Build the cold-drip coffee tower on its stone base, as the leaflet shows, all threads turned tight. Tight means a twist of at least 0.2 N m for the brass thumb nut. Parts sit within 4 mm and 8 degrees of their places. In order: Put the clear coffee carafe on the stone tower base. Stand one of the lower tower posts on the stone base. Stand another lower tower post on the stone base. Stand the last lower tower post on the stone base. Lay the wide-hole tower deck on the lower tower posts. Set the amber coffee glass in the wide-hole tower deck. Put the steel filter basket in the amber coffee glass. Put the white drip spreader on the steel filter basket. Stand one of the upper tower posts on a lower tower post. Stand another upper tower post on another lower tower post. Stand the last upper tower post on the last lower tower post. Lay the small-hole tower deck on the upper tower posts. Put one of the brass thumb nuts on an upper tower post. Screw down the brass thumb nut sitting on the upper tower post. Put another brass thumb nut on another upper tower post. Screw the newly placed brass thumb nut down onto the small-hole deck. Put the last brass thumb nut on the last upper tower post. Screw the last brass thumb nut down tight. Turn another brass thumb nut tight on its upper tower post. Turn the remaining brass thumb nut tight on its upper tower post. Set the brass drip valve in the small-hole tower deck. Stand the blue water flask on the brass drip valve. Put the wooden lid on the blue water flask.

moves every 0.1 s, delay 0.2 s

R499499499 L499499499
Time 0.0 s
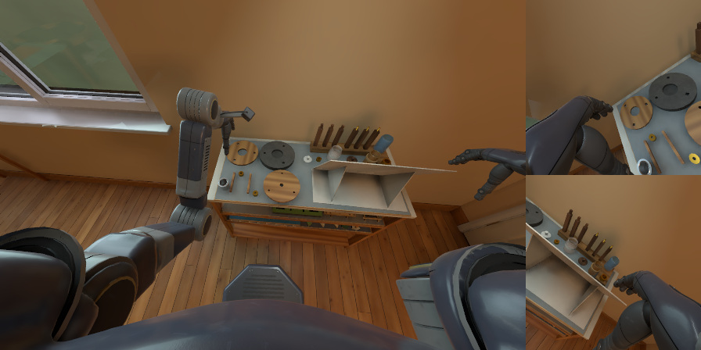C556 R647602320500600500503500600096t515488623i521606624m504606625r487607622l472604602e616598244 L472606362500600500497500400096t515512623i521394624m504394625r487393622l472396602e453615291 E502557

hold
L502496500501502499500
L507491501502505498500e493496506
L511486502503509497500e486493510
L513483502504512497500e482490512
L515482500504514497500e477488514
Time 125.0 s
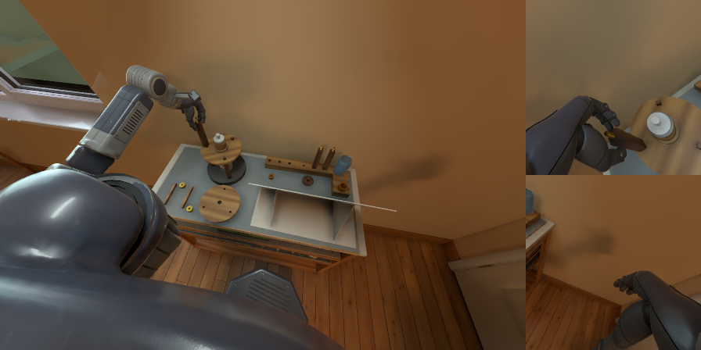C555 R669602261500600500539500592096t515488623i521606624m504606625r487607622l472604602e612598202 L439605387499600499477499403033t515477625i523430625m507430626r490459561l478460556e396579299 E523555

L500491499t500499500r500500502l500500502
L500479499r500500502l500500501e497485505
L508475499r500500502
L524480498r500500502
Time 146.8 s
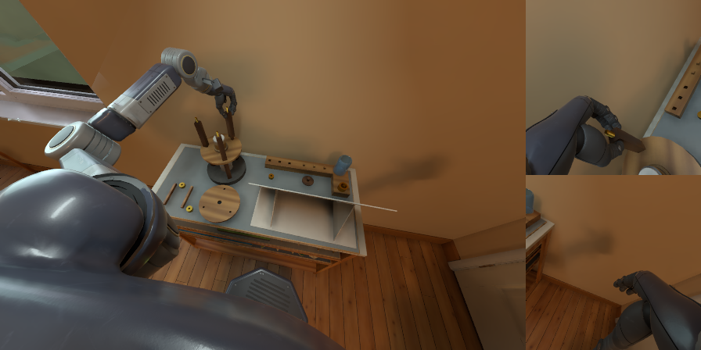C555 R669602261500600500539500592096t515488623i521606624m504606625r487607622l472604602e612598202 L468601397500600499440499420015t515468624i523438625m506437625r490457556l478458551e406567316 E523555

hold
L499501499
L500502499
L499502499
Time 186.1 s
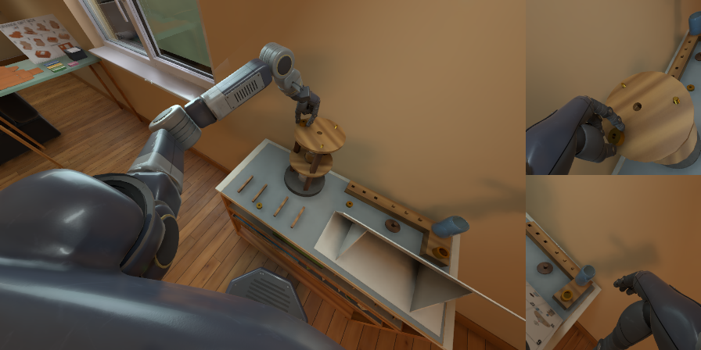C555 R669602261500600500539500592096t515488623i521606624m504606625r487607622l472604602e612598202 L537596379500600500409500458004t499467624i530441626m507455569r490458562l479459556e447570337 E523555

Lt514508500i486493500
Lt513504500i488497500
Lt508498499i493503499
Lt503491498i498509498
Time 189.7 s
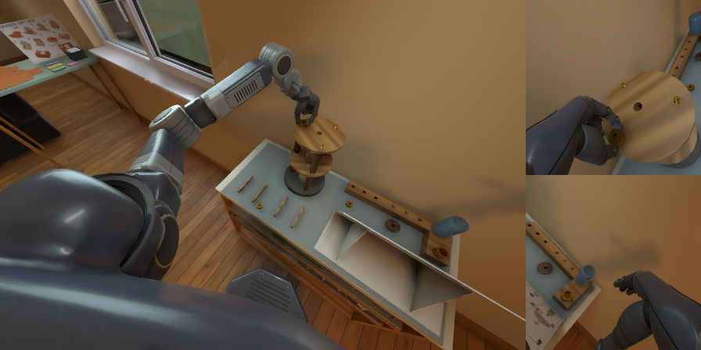C555 R669602261500600500539500592096t515488623i521606624m504606625r487607622l472604602e612598202 L537596379500600500409500458003t502466624i527441626m507455569r490458562l479459556e447570337 E523555

Lt498503500i502497500
Lt504506500i497494500
Lt511508500i490492500
Lt514507500i486493500
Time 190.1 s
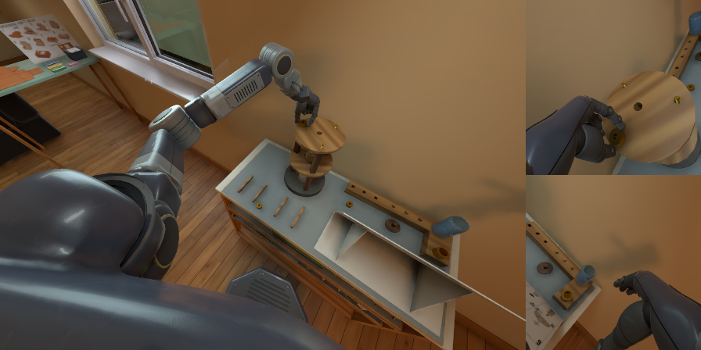C555 R669602261500600500539500592096t515488623i521606624m504606625r487607622l472604602e612598202 L537596379500600500409500458006t498469624i531440626m507455569r490458562l479459556e447570337 E523555

Lt512503499i489498499
Lt507496499i494504499
Lt503490498i499510498
Lt502487498i501513498
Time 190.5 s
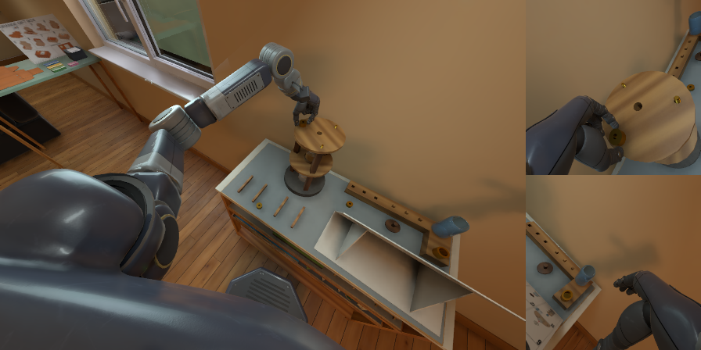C555 R669602261500600500539500592096t515488623i521606624m504606625r487607622l472604602e612598202 L537596379500600500409500458016t513475624i516433626m507455569r490458562l479459556e447570337 E523555

Lt499489498
Lt498490498i502511497
Lt497489498i503511497
Lt496489498i504512497
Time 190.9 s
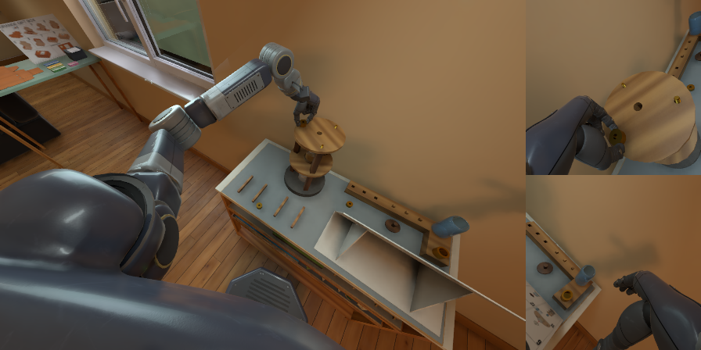C555 R669602261500600500539500592096t515488623i521606624m504606625r487607622l472604602e612598202 L537596379500600500409500458011t514471624i516436626m507455569r490458562l479459556e447570337 E523555

Lt496487498i504512497
Lt497487498i504513497
Lt498486498i503513497
Lt499486498i502513496
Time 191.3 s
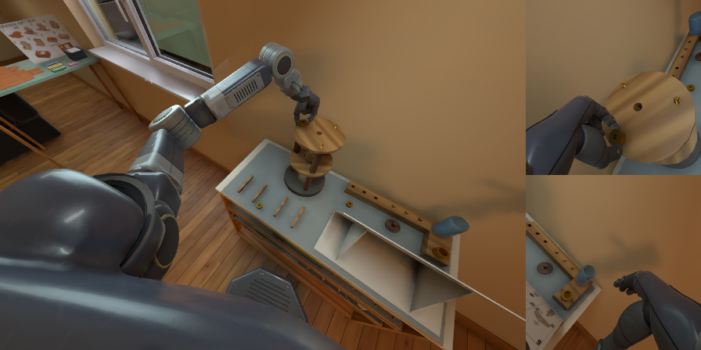C555 R669602261500600500539500592096t515488623i521606624m504606625r487607622l472604602e612598202 L537596379500600500409500458008t507470624i522438626m507455569r490458562l479459556e447570337 E523555

Lt501486498i500513496
Lt497498500i504502499
Lt495501500i504499500
Lt496503500
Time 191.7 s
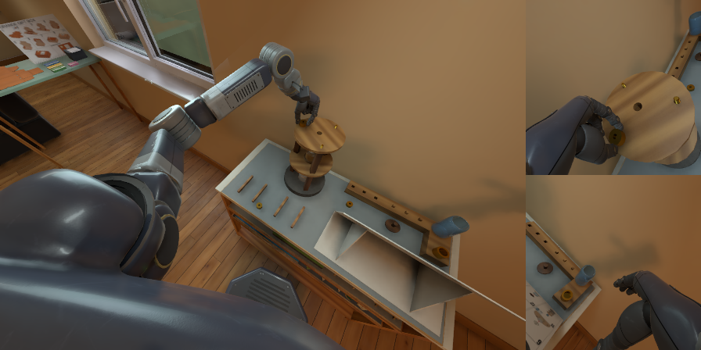C555 R669602261500600500539500592096t515488623i521606624m504606625r487607622l472604602e612598202 L537596379500600500409500458003t502466624i527441626m507455569r490458562l479459556e447570337 E523555

L499500499t501505500i499495500
Lt508508500i492493500
Lt514508500i487493500
Lt513506500i487495500
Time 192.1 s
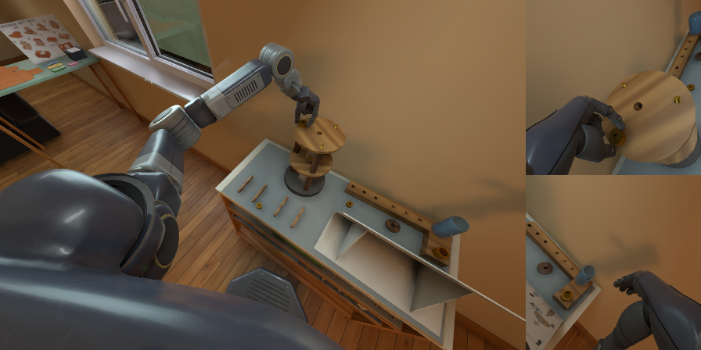C555 R669602261500600500539500592096t515488623i521606624m504606625r487607622l472604602e612598202 L537596379500600500409500458008t499469624i529438626m507455569r490458562l479459556e447570337 E523555

Lt509499499i492501499
Lt504492498i497508498
Lt502487498i500513498
Lt499489498i502512498
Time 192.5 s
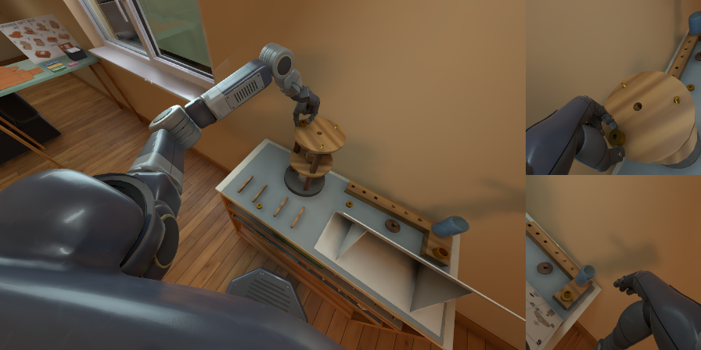C555 R669602261500600500539500592096t515488623i521606624m504606625r487607622l472604602e612598202 L537596379500600500409500458015t514474624i515433625m507455569r490458562l479459556e447570337 E523555

hold
Lt498489498i503511497
Lt497488498i504511497
Lt496488498i505512497
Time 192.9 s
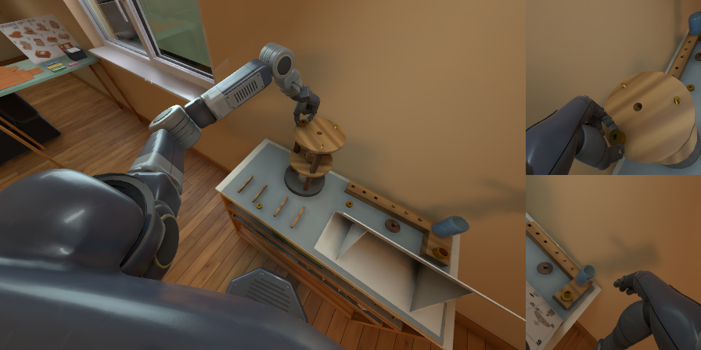C555 R669602261500600500539500592096t515488623i521606624m504606625r487607622l472604602e612598202 L537596379500600500409500458011t513472624i516436626m507455569r490458562l479459556e447570337 E523555

Lt497487498i505513497
Lt497486498
Lt499486498i502513497
Lt500486498i500513496
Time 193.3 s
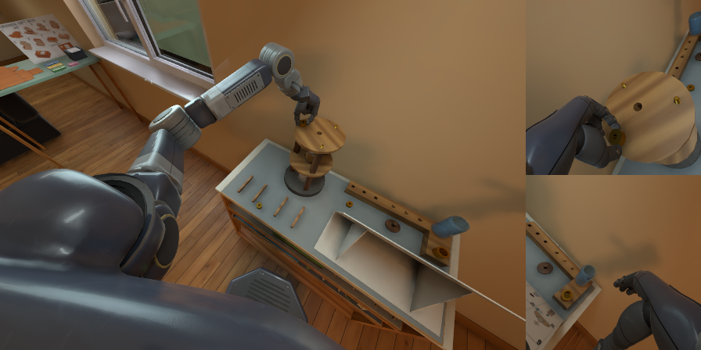C555 R669602261500600500539500592096t515488623i521606624m504606625r487607622l472604602e612598202 L537596379500600500409500458008t506470625i524439626m507455569r490458562l479459556e447570337 E523555

Lt496497499i503504499
Lt496500499i504500499
Lt495501500i504499500
Lt499503500i501496500
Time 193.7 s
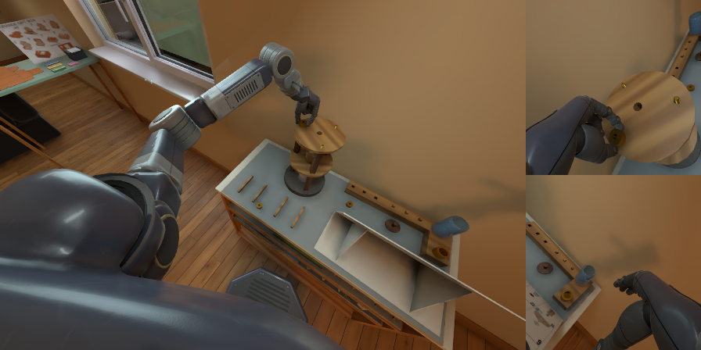C555 R669602261500600500539500592096t515488623i521606624m504606625r487607622l472604602e612598202 L537596379500600500409500458004t501467624i528441626m507455569r490458562l479459556e447570337 E523555

Lt505506500i495493500
Lt513508500i489492500
Lt515507500i486494500
Lt511502500i490499500
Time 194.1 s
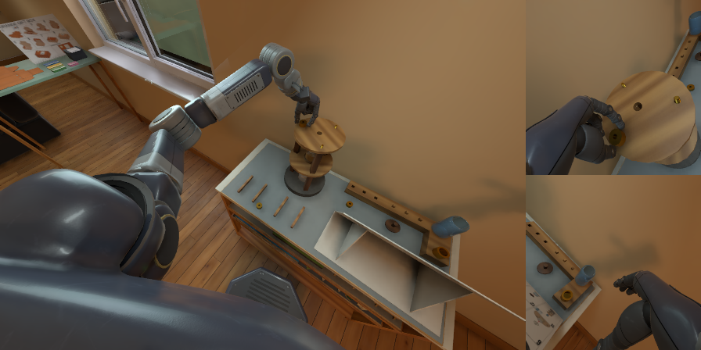C555 R669602261500600500539500592096t515488623i521606624m504606625r487607622l472604602e612598202 L537596379500600500409500458012t504472624i526435626m507455569r490458562l479459556e447570337 E523555

Lt506495499i495506499
Lt502489498i499512498
Lt501488498i501513498
Lt499489498
